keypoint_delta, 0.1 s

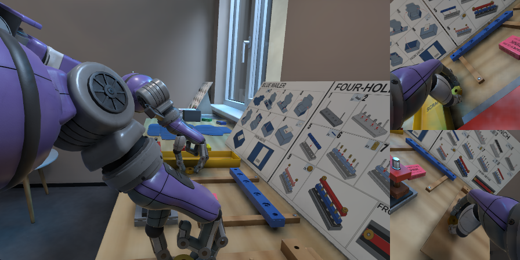R -7 222 277, 0 100 0, 97 0 26, 21, tips 15 29 124, 24 65 125, 6 64 124, -10 43 56. L -6 229 647, 0 100 0, -100 0 -6, 21, tips 14 -28 124, 23 -64 125, 6 -65 125, -10 -43 55. Base. Camera 247, 1 19 98, 100 -4 0

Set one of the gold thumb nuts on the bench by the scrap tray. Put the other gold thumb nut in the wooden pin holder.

R500500500496500499504500501t500500500i500501500m500502500r500499501 L500501500495500500504500500t500501500i500498500m500498500r500501501 B500500500
